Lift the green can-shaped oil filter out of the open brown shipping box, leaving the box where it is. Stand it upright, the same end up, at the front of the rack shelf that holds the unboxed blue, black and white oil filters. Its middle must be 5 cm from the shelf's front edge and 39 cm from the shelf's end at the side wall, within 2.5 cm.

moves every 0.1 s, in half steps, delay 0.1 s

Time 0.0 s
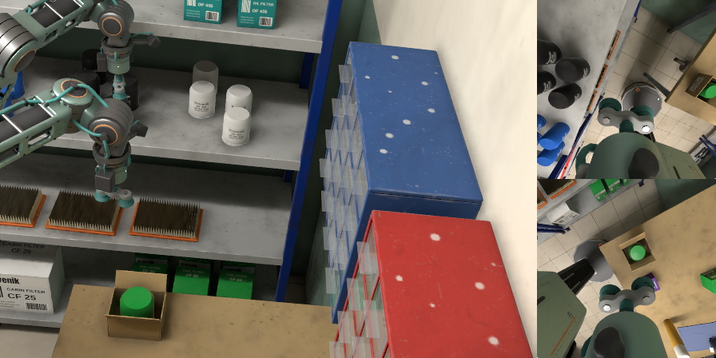C540 R451738503500600500597500477040e395682452 L438738599501600499517499401040e395679541

hold
R498520494500496498500 L512506492496498496500
R496554488502488494500 L532514482492496490500
R496582482502478492500 L546520473488494484500
R496598476502470490500 L554524467484494480500
R498602478502468486500 L554524467482492476500
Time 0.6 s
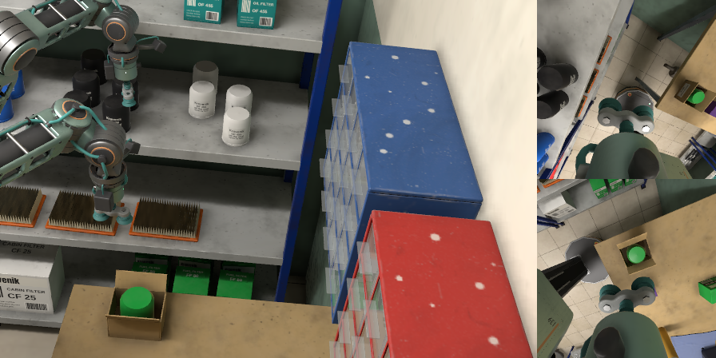C540 R450754500505600501600495492040e402684440 L447742594512599491520489403040e396679544

R502604484502466486500 L550524471480492476500
R508602488500466486500 L544520473480492478500
R516600492500468486500 L540518477482494480500
R522588498500474488500 L534516480486494482500
R526574500500480490500 L528514482488494486500
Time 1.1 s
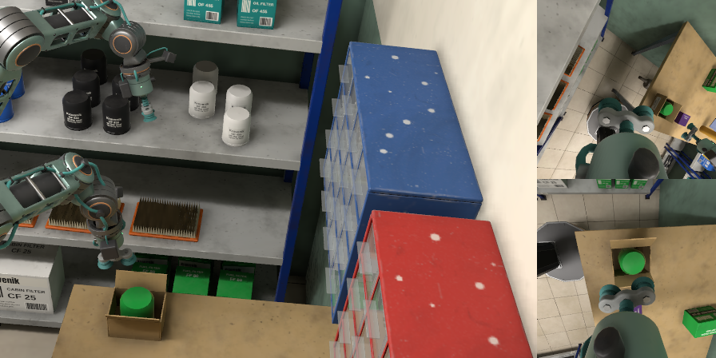C540 R452779497516599505597483520040e411690435 L458747587530593477522470407040e397679548

R524556502500486494500 L520510486490496488500
R520542504500490496500 L516508490492498490500
R514524504 L510504492494498494500
hold
hold
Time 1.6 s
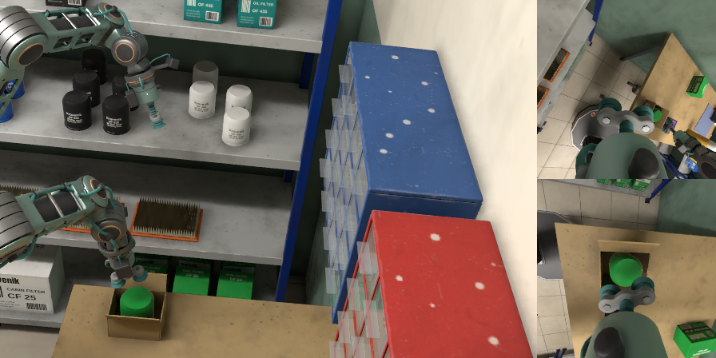C540 R458791498520598506593480529040e418697438 L463749584538588471522461410040e398680550

hold
R498500500
R500506500500500500460
R500528498
R500550498 L500500500
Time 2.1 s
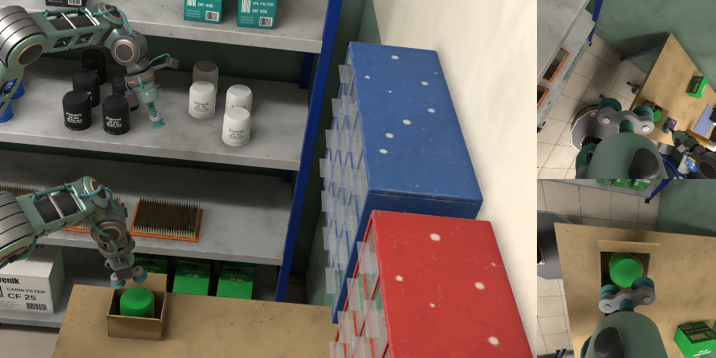C540 R458794498520598506593479529040e419698438 L463749584538588471522461410040e398679550

R500560498
R500558498
R500552498
R500542498
R500530500
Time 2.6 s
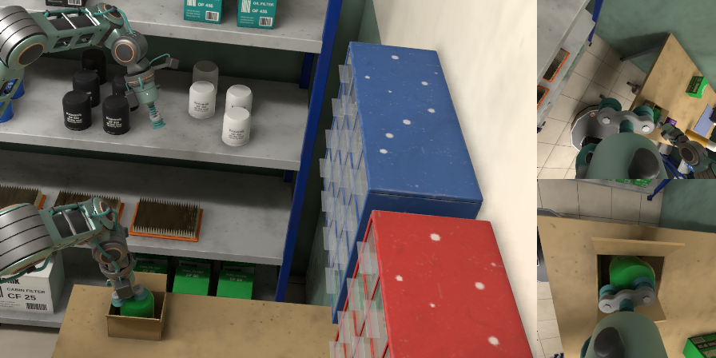C540 R458807497520598506593479529000e424705441 L463749584538588471522461410040e398679550

R498522500
R498514500
hold
hold
R500478500 L514506492494498494500
